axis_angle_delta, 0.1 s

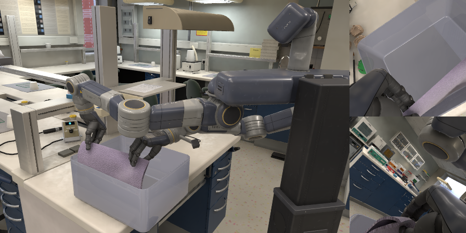R 86 502 222, -16 60 -78, -35 70 62, 4, tips 14 36 124, 21 58 125, 4 54 127, -13 50 122, -28 50 110. L 232 659 222, -42 23 -88, -64 61 46, 4, tips 17 -27 125, 21 -48 125, 4 -46 124, -13 -47 121, -27 -49 109. Camera -704 531 650, 93 -18 -31, -18 -98 3

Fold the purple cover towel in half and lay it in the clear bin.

right position: 1.9 -1.8 -1.6; rotation: -0.70 -0.72 -0.06 4.7; gripper: 0.0; thumb: 0.2 1.0 -0.3; index: 0.0 -0.6 -0.2; middle: 0.0 -0.6 -0.3; ring: 0.0 -0.2 -0.1; little: 0.0 0.0 0.0
left position: 2.0 -1.9 -1.6; rotation: -0.45 -0.89 0.06 0.8; gripper: 0.0; thumb: 0.0 -1.4 -0.4; index: -0.1 0.6 -0.2; middle: 0.0 0.2 -0.1
